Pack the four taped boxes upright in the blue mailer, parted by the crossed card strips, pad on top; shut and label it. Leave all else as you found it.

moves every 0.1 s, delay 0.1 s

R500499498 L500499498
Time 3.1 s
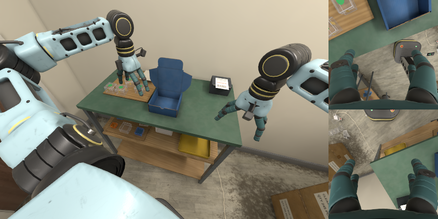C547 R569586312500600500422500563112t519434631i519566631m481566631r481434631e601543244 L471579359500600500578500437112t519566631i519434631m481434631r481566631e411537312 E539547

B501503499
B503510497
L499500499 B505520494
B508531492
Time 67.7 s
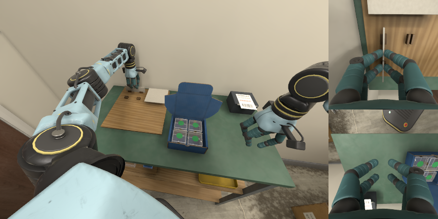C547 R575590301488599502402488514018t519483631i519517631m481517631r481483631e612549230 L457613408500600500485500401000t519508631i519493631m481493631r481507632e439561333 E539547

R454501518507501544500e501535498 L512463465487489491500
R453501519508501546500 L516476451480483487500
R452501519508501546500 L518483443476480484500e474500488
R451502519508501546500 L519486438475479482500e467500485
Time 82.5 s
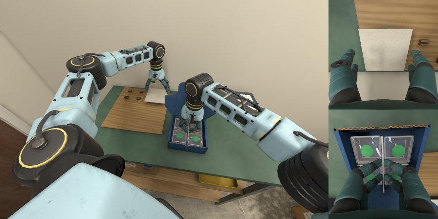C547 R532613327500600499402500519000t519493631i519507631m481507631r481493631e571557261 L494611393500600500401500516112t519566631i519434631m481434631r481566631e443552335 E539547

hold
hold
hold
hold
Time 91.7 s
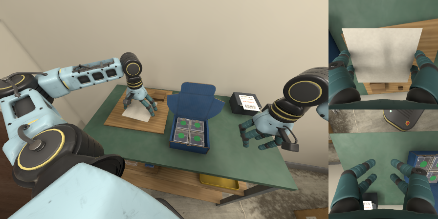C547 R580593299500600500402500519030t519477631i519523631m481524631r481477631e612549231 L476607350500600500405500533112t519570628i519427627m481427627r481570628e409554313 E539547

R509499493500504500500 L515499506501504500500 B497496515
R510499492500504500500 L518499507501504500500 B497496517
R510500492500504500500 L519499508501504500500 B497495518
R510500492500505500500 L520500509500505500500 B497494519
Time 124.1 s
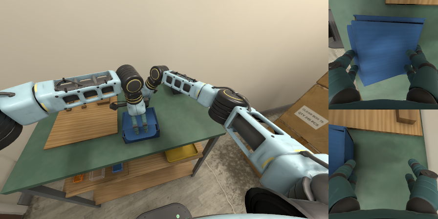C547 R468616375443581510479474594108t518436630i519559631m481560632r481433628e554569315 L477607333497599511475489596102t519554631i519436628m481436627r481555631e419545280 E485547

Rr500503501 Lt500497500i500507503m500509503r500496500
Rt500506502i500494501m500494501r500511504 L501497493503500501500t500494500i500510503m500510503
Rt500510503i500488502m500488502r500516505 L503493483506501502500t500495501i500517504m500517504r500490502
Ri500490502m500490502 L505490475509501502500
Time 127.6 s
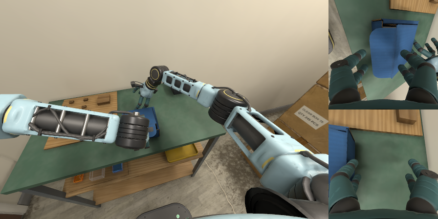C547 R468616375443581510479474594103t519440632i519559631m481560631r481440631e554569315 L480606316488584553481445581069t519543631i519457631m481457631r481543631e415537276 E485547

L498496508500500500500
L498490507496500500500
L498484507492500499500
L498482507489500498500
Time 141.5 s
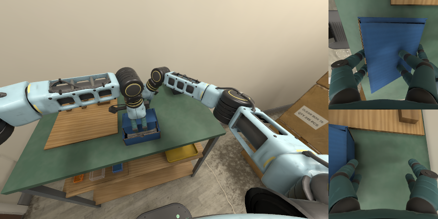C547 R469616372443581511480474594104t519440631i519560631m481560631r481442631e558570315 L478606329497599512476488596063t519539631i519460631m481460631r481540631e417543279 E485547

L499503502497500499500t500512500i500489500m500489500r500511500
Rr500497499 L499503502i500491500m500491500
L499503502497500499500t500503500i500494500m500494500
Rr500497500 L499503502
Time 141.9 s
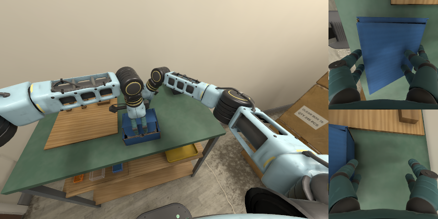C547 R469616372443581511480474594104t519440631i519560631m481560631r481441631e558570315 L477607330498600509476491597087t519551631i519448631m481448631r481550631e418544279 E485547

Rr500497500 L499503501497500500500i500499499
L499504500499501500500
L500506499502501501500i500502500m500501500
L500507497505500501500m500502500
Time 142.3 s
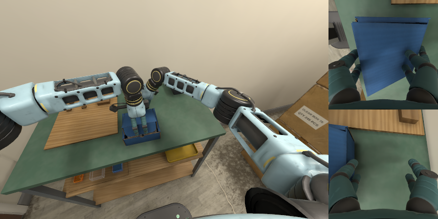C547 R469616372443581511480474594104t519440631i519560631m481560631r481439631e558570315 L477608331498600506477494597091t519552631i519444630m481444631r481552631e418546279 E485547

L501507496505500501500i500503500m500503500
Rr500499499 L501505495504500501500i500504500m500503500
L501503495m500503501
L501502495501500500500i500503501m500503501
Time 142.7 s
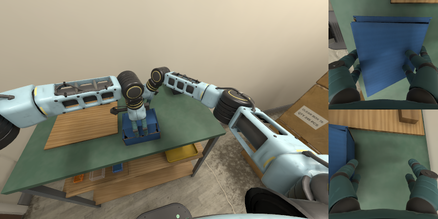C547 R469616372443581511480474594104t519440631i519560631m481560631r481439631e558570315 L477610330497599512477488597091t519553631i519446630m481446631r481553631e417546279 E485547

Li500503501
L501502496m500503500
Rr500499500 L501502496499500500500t500497501r500497501
L501502496497500499500r500496501
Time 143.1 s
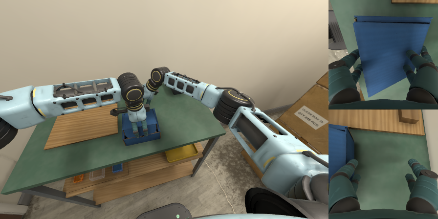C547 R469616372443581511480474594104t519440631i519560631m481560631r481439631e558570315 L478610329497599513477487596090t519555631i519448631m481448631r481555631e417546279 E485547

Rr500500499 Lt500495501r500495501
Rr500501500 L500503497496500499500i500506501m500505501r500493501
L500503497t500491501i500512501m500511501r500487502
Lt500487502i500518501m500517501r500480502
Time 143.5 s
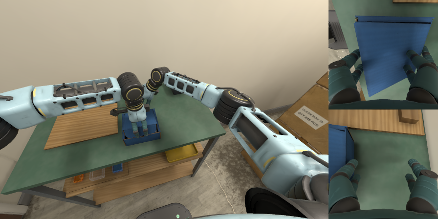C547 R469616372443581511480474594104t519440631i519560631m481560631r481439630e558570315 L478610329498599511477489597089t518555631i519450631m481450631r481555631e417546279 E485547

Li500516500
Lt500491501i500510500m500510500r500486501
Lt500495500i500503499m500503499r500491500
Lt500496500i500500499m500500499r500494500
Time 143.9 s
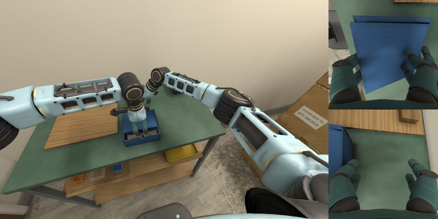C547 R469616372443581511480474594104t519440631i519560631m481560631r481440631e558570315 L478611329498599511477489597073t519549632i519460632m481460632r481549632e417546279 E485547

L500501498499500500500t500498500i500497500m500497500r500496500
R501499497 L500500498t500499500i500497500m500497500r500498500
R501499496500501500500 L500498498500500500500t500499500i500498500m500497500
R502500495 L500497498501500500500t500499500i500499500r500499500e501496500
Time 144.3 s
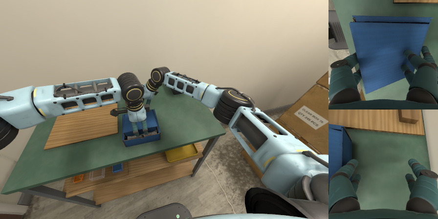C547 R469616371443581511480474594104t519440631i519560631m481560631r481440631e559570315 L478611329497599511477489597079t518550631i519455632m481455632r481550631e417546279 E485547

R502500496 L500496498i500499500m500499500
L500495499502500500500t500499500
L500495499t500501500
Lt500501500
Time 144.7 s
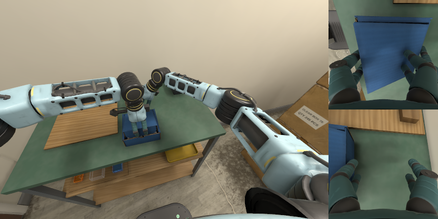C547 R470616371443581511481474595104t519440631i519560631m481560631r481440631e560570315 L478610328497599512477488596080t519549631i519453631m481453632r481549631e417544279 E485547

Lt500503500i500495500m500495500r500503500
Li500494499m500494499
Li500494499m500494499
Rr500499500
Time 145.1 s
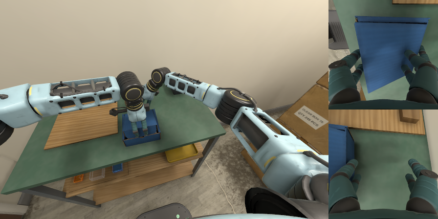C547 R470616371443581511481474595104t519440631i519560631m481560631r481440631e560570315 L478609328497599513477487596088t518552631i519448631m481448631r481551631e417544278 E485547

L500500499i500500501m500500501
L499501500499501500500i500502500m500501500
L499501501498501500500m500502500
L499502501497500500500
L500503501i500501500
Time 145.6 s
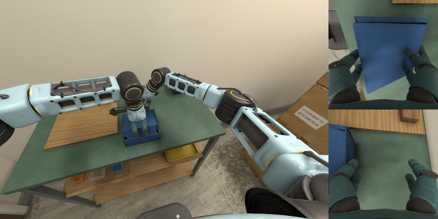C547 R470616371443581511481474595104t519440631i519560631m481560631r481440631e560570315 L478609329497599512477488597089t518552631i519447631m481447631r481552631e417544279 E485547

L500503500
L500504500499500500500i500502501
L500503499m500502501
L500504498499500499500
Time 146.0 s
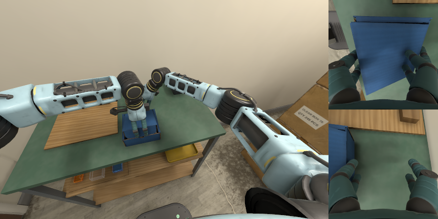C547 R470616371443581511481474595104t519440631i519560631m481560631r481440631e560570315 L478610329497600510477490597089t519552631i519447631m481447631r481552631e418545279 E485547

L500503498499500499500i500503501m500503501
L500504498
L500503498498500500500
Lt500499500m500502500
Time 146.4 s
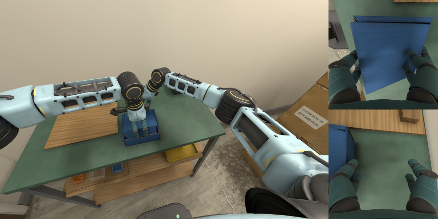C547 R470616371443581511481474595104t519440631i519560631m481560631r481440631e560570315 L478611329498600509477491597089t519553631i519447631m481447631r481553631e417546279 E485547

Li500502500
hold
Lt500498501r500498501
Rr500498499
L500501499501500500500t500497501
L500500498503501501500
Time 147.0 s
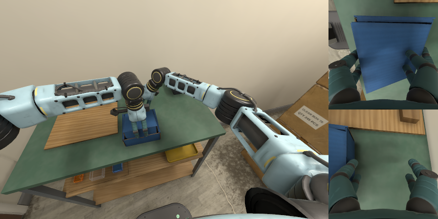C547 R470616371443581511481474595104t519440631i519560631m481560631r481440631e560570315 L478611329498600509477491597089t519553631i519448631m481448631r481553631e418546279 E485547

L500499498504501501500t500504501i500495500m500495500r500504501
L500498498502500500500t500505500i500495500m500494500r500505500
L500494497500500500500t500505500i500494500m500494500r500505500
L501488494i500497500m500498500
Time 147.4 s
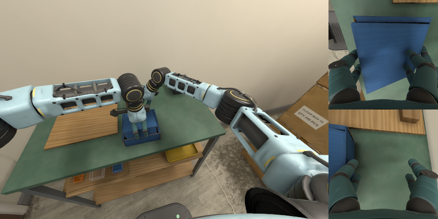C547 R470616371443581511481474595104t519440631i519560631m481560631r481440631e560570315 L478611329497599512477487597096t518557632i519444631m481444631r481556632e417545279 E485547

Rr500499500 L503484487497500499500t500501500i500499500r500501500
L505482477494500498500
L507483466490500498500e497492497
L509484458486500497500
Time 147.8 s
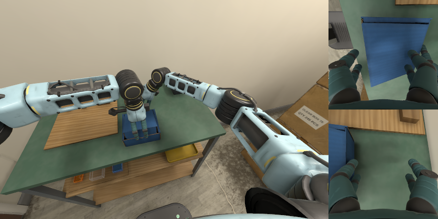C547 R470616371443581511481474595104t519440631i519560631m481560631r481439631e560570315 L479606324499600508477492597100t518558632i519442631m481442631r481558631e415543278 E485547

L509488461487500497500
L506493474
L503497487
Rr500501500 L501499495498500500500
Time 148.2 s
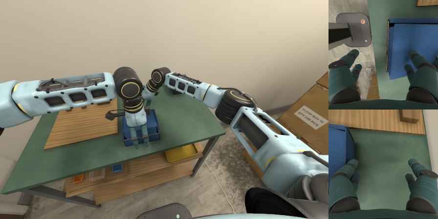C547 R470616371443581511481474595104t519440631i519560631m481560631r481439631e560570315 L481602313501600496477504597100t518558632i519442631m481442631r481558631e414542277 E485547

L500499498
hold
L500500499
L501503497
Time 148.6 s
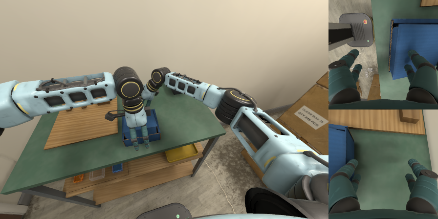C547 R470616371443581511481474595104t519440631i519560631m481560631r481440631e560570315 L481602312501600495477505597100t518558632i519442631m481442631r481558631e414542277 E485547

L501506495500501500500
L501508495
L500508496
L500507496i500502500m500502500r500498500
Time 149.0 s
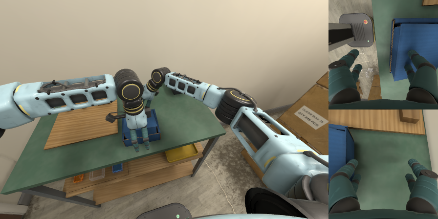C547 R470616371443581511481474595104t519440631i519560631m481560631r481440631e560570315 L482603311501600495478505597100t518558632i519442631m481442631r481558631e414543277 E485547

L500506497t500493501i500512502m500512502r500488502
L500505497t500486502i500521502m500522502r500478502
Lt500485502i500522502m500522502r500477502
Lt500493501i500509501m500509501r500489501
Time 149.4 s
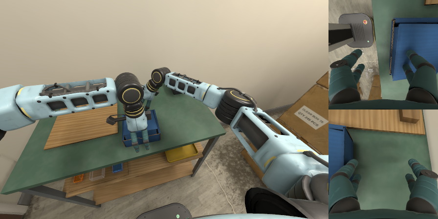C547 R470616371443581511481474595104t519440631i519560631m481560631r481440631e560570315 L482606311501600495478505597077t518549633i519456633m481457633r481546633e414544277 E485547

Lt500502499i500497500m500496500r500501500
Lt500506498i500490499m500490499r500507499
Lt500507499i500489499m500489499r500509499
Lt500510499i500485498m500484498r500517497
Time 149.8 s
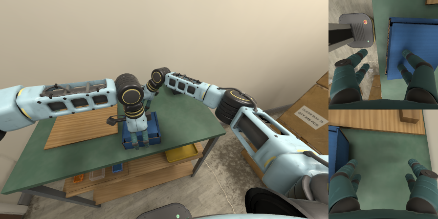C547 R470616371443581511481474595104t519440631i519560631m481560631r481440631e560570315 L482606311501600495478505597077t519549632i519456633m481456633r481544633e414544277 E485547

Li500488498r500513498
Lr500508499
hold
Lm500499499
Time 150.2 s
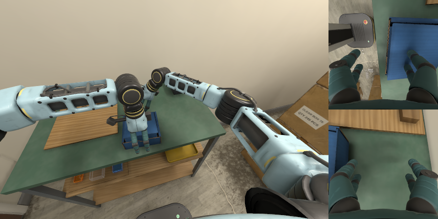C547 R470616371443581511481474595104t519440631i519560631m481560631r481440631e560570315 L482606311501600495478505597097t518557632i519444632m481444632r481557631e414544277 E485547

hold
hold
R506483501t500509500i500491500m500490500r500510500 L501505498
R512467503t500511500i500489500m500488500r500512500 L501511497
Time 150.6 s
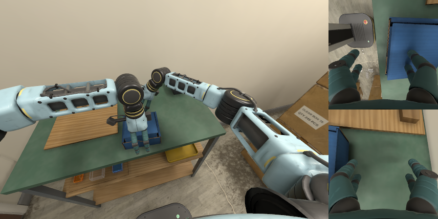C547 R470616371443581511481474595104t519440631i519560631m481560631r481440631e560570315 L482606311501600495478505597099t518558632i519443631m481443631r481558631e414544277 E485547

R520458505502501499500t500511500i500489500m500488500r500512500 L501515496
R527461507504502498500t500510500i500489500m500489500r500512500 L501516496r500499500
R538474510509503496500t500511500i500489500m500488500r500512500 L500514497
R548489513514505493500t500511500i500489500m500488500r500512500 L500512497
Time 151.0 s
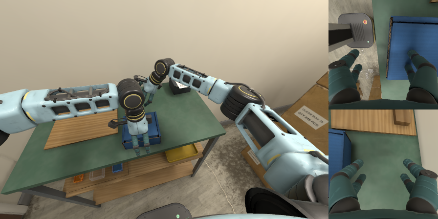C547 R477604373444582514482471594075t519455632i519546631m481545631r481455631e568564316 L482611310501600495478505597099t519558631i519443631m481443631r481558631e414546278 E485547

R556499515518507491500t500511500i500489500m500488500r500512500e546493492 L500508498t500499499
R560504516520508491500t500511500i500489500m500488500r500512500e547494489 L500503498
R562505517520508491500t500512500i500488500m500488500r500512500 L500492499
R562505517520508490500t500512500i500488500m500488500r500512500 L498482501t500493500i500505500m500506500r500493500
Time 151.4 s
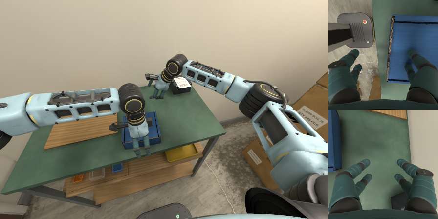C547 R492603378452582532486457589051t519467632i519535632m481533631r481468631e579563314 L482613310501600495478505597099t519558631i519443631m481443631r481559631e414547278 E485547

R562506517520508490500t500506500i500488500m500494500r500505500 L489478510t500486501i500511500m500512500r500488500e497490497
R561506516520508490500t500506500i500494500m500494500r500506500 L479480521501501500500t500486501i500511500m500512500r500488500e494490495
R561506517520508490500t500503499i500498499m500498499r500502499 L469483531502501500500t500487500i500511500m500512500r500488500
R560506517520508490500t500508498i500490497m500489497r500511497 L463486537503502501500t500489500i500511500m500512500r500488500
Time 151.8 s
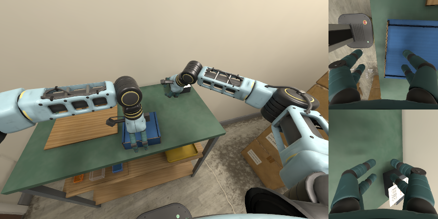C547 R516605386466575557488436576026t519479632i519522632m481522631r481478631e596563306 L478607314501600495479505598075t519544631i519452631m481453631r481547631e412544276 E485547

R557507516519507490500t500502500i500498500m500499500r500501500 L459487540t500489500i500511500m500512500r500488500
R551509515517507491500t500505499i500491498m500492498r500508498 L458488541503502501500t500488500i500511500m500512500r500488500
R536514511512505494500t500498501i500502501m500502501r500498501e511505490 L458488542t500488500i500511500m500512500r500488500
R520518508e503503497 L460489540503502501500t500488500i500512500m500512500r500488500
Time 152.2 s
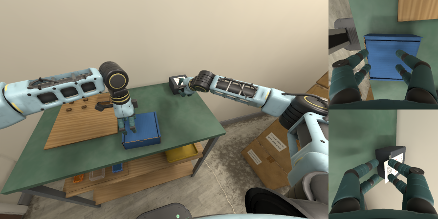C547 R533607391478565572486424564017t519483631i519517630m481517630r481483630e603564301 L467603326501600497480503598052t519531631i519463631m481465631r481535631e410544275 E485547

R506515504e498503501 L471493528t500488500i500512500m500512500r500488500
L484496514t500488500i500513500m500512500r500487500
R500502499 L494498504t500494500i500513500m500512500r500487500
Lt500495500i500512500m500505500r500494500
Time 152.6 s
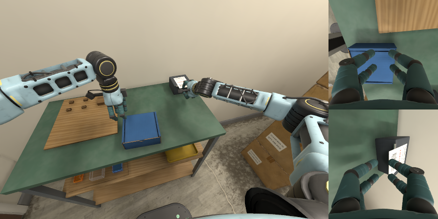C547 R538612394481562576485421560021t519482631i519518631m481518631r481482631e604565300 L456600336500600499482501598023t519516631i519477632m481479631r481521631e410544275 E485547

Li500506500m500506500r500494500
Lt500495498i500507497m500507497r500493497
Lt500487494i500519491m500520491r500479491
Lt500501500i500501500m500501500r500499500
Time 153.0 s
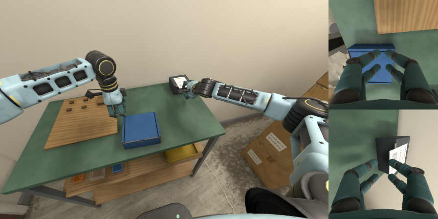C547 R538612394481562576486421560021t519482631i519519631m481518631r481482631e604565300 L456600337500600500482500598007t519511631i519488631m481488631r481512631e410544275 E485547

R498499499 L499500499t500504502
hold
R498499499
hold
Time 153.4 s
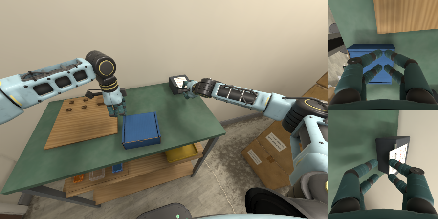C547 R538612394481562576486421560021t519482631i519519631m481518631r481482631e604565300 L456600337500600500482500598005t519511631i519490631m481490631r481510631e410544275 E485547

hold
R499499499
hold
R499499502500499500500
R498499508500498500500
R497499513500497500500
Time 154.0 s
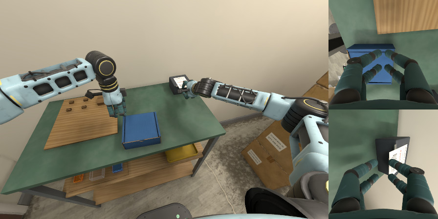C547 R538612394481562576485421560021t519482631i519519631m481518631r481482631e604565300 L456600337500600500482500598005t519511631i519489631m481489631r481510631e410544275 E485547

R497498516501497500500
R498498515
R497498512
R498499508
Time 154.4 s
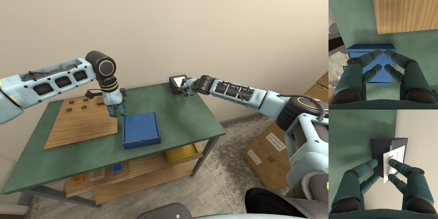C547 R537612400479561576484421559021t519482631i519519631m481518631r481482631e600566303 L456600337500600500482500598005t519511631i519489631m481489631r481510631e410544275 E485547

hold
hold
R499499499
Rt500506500i500495500m500496500r500504500
hold
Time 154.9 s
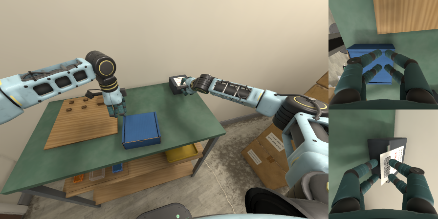C547 R536612401479561576484421559021t519482631i519519631m481518631r481482631e599566303 L456600337500600500482500598005t519511631i519489631m481489631r481510631e410544275 E485547

Rt500506500i500495500m500495500r500504500
Rt500506499i500495500m500496500r500504500
Rt500506500i500495500m500496500r500504500
Rt500505500i500495500m500496500r500504500
